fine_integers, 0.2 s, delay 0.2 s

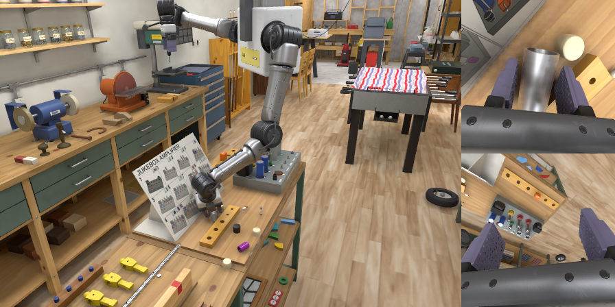R 415 -170 627, 0 0 -100, 0 -100 0, 94. L 401 326 39, -26 -33 -91, -96 18 21, 47. Base. Camera 735 1448 808, -32 -86 -41, -93 36 -2
41526,-17028,62730,-31414,2,3,9400,40109,32648,3918,17766,-20519,1150,4749,0,0,0

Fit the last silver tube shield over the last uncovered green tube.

41541,-17028,62710,-31411,2,11,9400,40133,32655,3939,17756,-20496,1162,129,-10,-13,1
